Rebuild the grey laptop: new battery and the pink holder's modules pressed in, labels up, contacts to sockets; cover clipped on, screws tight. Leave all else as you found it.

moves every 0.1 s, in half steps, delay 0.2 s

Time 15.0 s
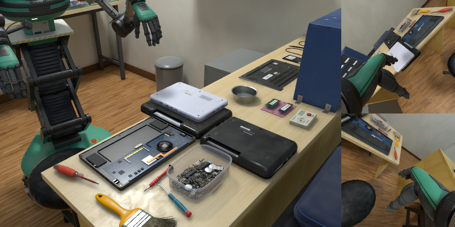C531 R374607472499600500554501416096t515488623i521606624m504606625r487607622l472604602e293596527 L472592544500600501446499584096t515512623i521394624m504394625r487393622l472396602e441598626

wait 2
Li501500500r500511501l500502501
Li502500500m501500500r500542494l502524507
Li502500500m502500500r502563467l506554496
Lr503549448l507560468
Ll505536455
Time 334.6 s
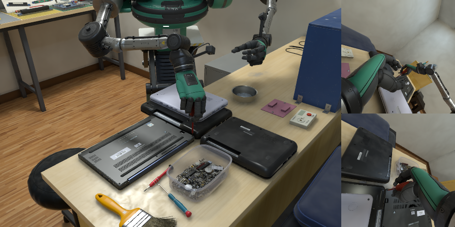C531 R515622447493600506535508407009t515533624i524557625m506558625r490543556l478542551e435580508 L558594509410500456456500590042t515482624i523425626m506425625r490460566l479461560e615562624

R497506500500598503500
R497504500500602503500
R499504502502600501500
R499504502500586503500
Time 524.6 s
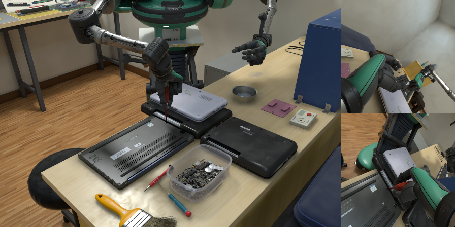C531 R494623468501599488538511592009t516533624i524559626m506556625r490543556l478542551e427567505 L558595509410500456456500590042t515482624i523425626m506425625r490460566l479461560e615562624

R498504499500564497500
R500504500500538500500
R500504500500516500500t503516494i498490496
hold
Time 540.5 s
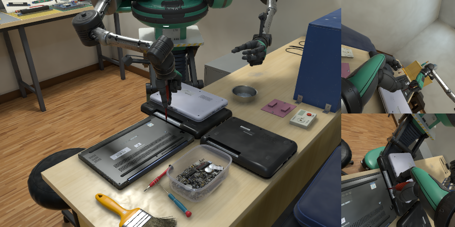C531 R494622469507599489501511599009t516533624i525559625m506556625r490543556l478542551e432568504 L558595508410500456456500590042t515482624i523425626m506425625r490460566l479461560e615562624

R499500502
R500498500500500500500
hold
hold
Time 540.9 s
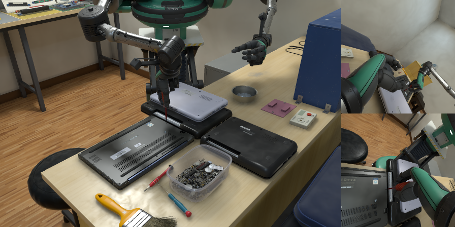C531 R494622469509599491476511597009t516533624i525559625m506556625r490543556l478542551e437564502 L558594508410500456456500590042t515482624i523425626m506425625r490460566l479461560e615562624

R501500498
R500502497
R500504497
R498506499
R500504500
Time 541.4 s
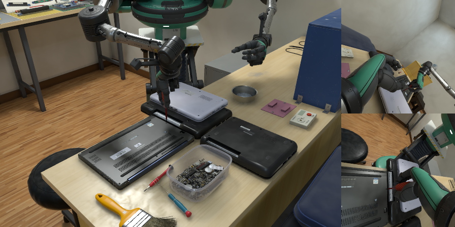C531 R494622468509599491476511597009t516533624i525559625m506556625r490543556l478542551e437564502 L558595508410500456456500590042t515482624i523425626m506425625r490460566l479461560e615562624

hold
hold
R500502500500508500500
R500502500500522500500t502517494i497490497m500495497
R501504498500540500500
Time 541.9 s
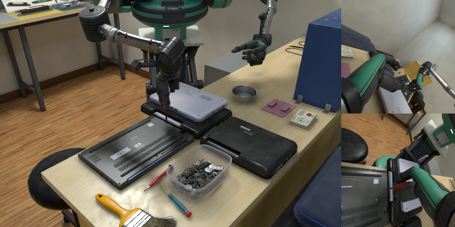C531 R494623468509599491476511597009t516533624i525559625m506556625r490543556l478542551e438564502 L558595509410500456456500590042t515482624i523425626m506425625r490460566l479461560e615562624

R501504498500556500500
R501504498500572500500
R500504497500588500500
R498504499500598500500
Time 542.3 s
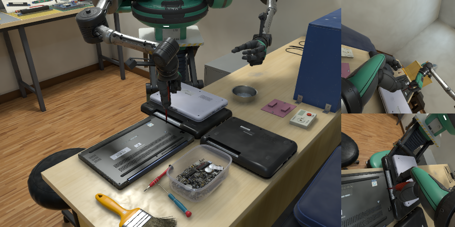C531 R494623468506599489503511599009t516533624i524559626m506557625r490543556l478542551e434566503 L558594509410500456456500590042t515482624i523425626m506425625r490460566l479461560e615562624

R498504499498598499500
R498504499498586499500
R498504499500568500500
R498504499500546500500
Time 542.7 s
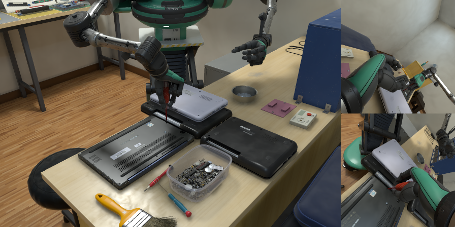C531 R494623468497599487563512576009t516533624i524559626m506557625r490543556l478542551e421570508 L558595509410500456456500590042t515482624i523425626m506425625r490460566l479461560e615562624

R498504499500522500500
hold
hold
R499504502500502500500
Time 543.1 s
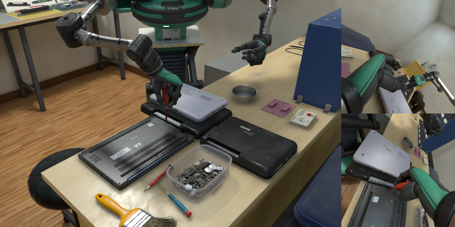C531 R494623468493599489586511550009t516533624i524559626m506557625r490543556l478542551e415572511 L558595509410500456456500590042t515482624i523425626m506425625r490460566l479461560e615562624

R497504500500516500500
R497504500500532500500
R497504500500552500500
R497506500500566500500
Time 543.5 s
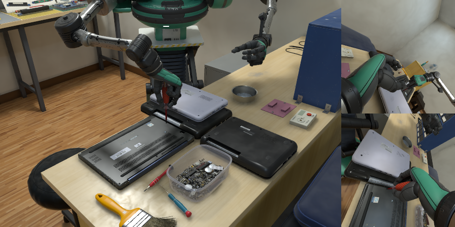C531 R494623468493599489588511545009t516533624i524559626m506557625r490543556l478542551e414572512 L558595509410500456456500590042t515482624i523425626m506425625r490460566l479461560e615562624

R497506500502580501500
R497506500502590501500
R497506500500594500500
R497506500500590500500
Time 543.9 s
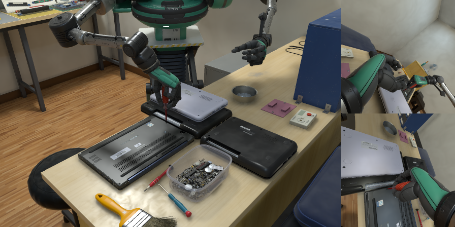C531 R493623467489599493599511502010t516533624i524559626m506557625r490543556l478542551e407572516 L558594509410500456456500590042t515482624i523425626m506425625r490460566l479461560e615562624

R497506500500578500500
R497506500500560500500
R499506502500536500500
hold
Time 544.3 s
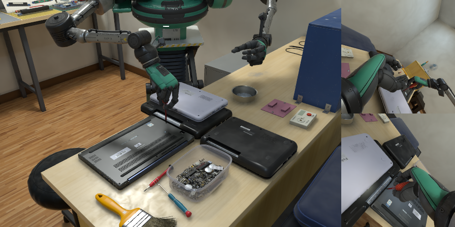C531 R493623467488599501581511443010t516533624i524559626m506557625r490543556l478542551e404573518 L558594509410500456456500590042t515482624i523425626m506425625r490460566l479461560e615562624

hold
hold
R500504500502508501500
R500504500502522501500
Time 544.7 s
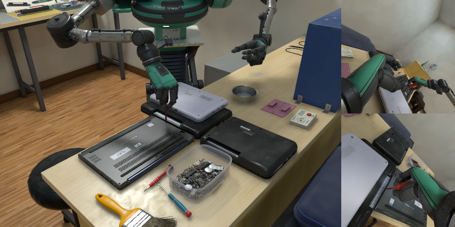C531 R493623468488599503571510431009t516533624i524559626m506556625r490543556l478542551e404574519 L558594509410500456456500590042t515482624i523425626m506425625r490460566l479461560e615562624

R500506500502538501500
R499506502499552502500
R499504502499566502500
R497504500502582501500
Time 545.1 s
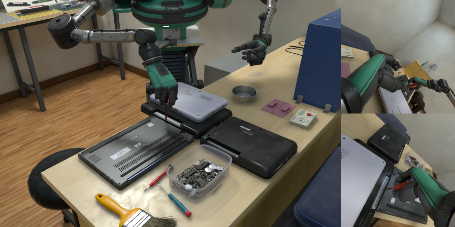C531 R493623467489599505560511421009t516533624i524559626m506556625r490543556l478542551e405575518 L558594509410500456456500590042t515482624i523425626m506425625r490460566l479461560e615562624

R497506500502592501500
R499506502499592502500
R499504502499582502500
R500504500500568503500
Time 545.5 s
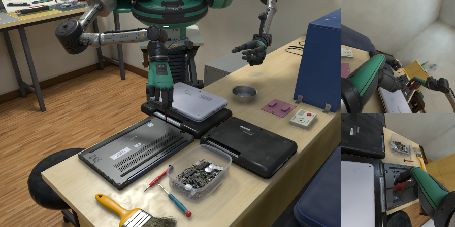C531 R493623468493599511509511401009t516533624i524559626m506556625r490543556l478542551e413580516 L558594509410500456456500590042t515482624i523425626m506425625r490460566l479461560e615562624

R500504500500546503500
hold
hold
Rt501517494m499496498
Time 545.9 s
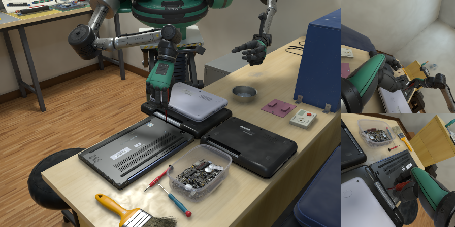C531 R493623468498599512462511408010t516533624i524559626m506556625r490543556l478542551e423584514 L558594509410500456456500590042t515482624i523425626m506425625r490460566l479461560e615562624

hold
R500500500
R499494502
R500490500500476500500
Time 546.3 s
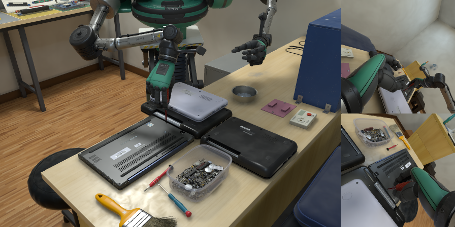C531 R493623468498599512460510409009t515533624i524559626m506556624r490543556l478542551e424584513 L558594509410500456456500590042t515482624i523425626m506425625r490460566l479461560e615562624

R501492498500432500500e448476507
R502496501500398500500e426468515
R500498503500386500500
R502498501500384500500
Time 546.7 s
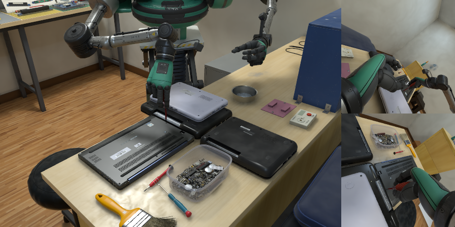C531 R493622468494599511490511401009t515533624i524559626m505556624r490543556l478542551e420582514 L558595508410500456456500590042t515482624i523425626m506425625r490460566l479461560e615562624

R502498501501382498500
R502498501500384497500
R502498501500388497500
R502498501500390497500
